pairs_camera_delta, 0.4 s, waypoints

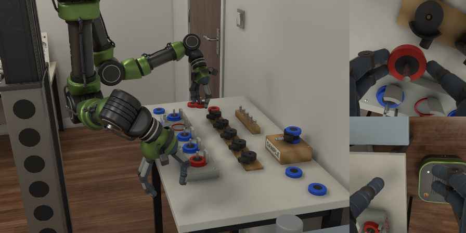R -20 168 995, 16 89 42, -95 26 -20, 62, tips 0 -40 146, 12 39 147, -12 39 147. L 109 -59 1644, 3 92 39, 49 33 -81, 47, tips 0 33 145, 12 -31 147, -12 -31 147. Base. Camera 1510, -3 -92 -39

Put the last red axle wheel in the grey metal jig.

R: grip=+1 thumb thumb_x=+0 thumb_y=+0 thumb_z=+0 index index_x=+0 index_y=+0 index_z=+0 middle middle_x=+0 middle_y=+0 middle_z=+0 | L: position x=-72 y=+31 z=-92 rotation rx=-0.1 ry=+13.5 rz=+6.0 grip=-4 thumb thumb_x=+0 thumb_y=-2 thumb_z=+0 index index_x=+0 index_y=+1 index_z=+0 middle middle_x=+0 middle_y=+2 middle_z=+0 | base forward=+0 left=+0 turn_left=+0.0
